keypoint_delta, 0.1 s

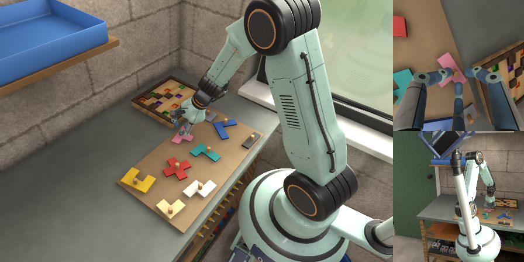R -10 679 727, -36 92 17, -5 -20 98, 28, tips 0 -22 146, 19 11 146, -19 11 146. Base. Camera 737, 5 69 72, 100 -7 0

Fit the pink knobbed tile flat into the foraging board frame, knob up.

R501515502496498509497502488t500502499i497498499m502498499 B500500500
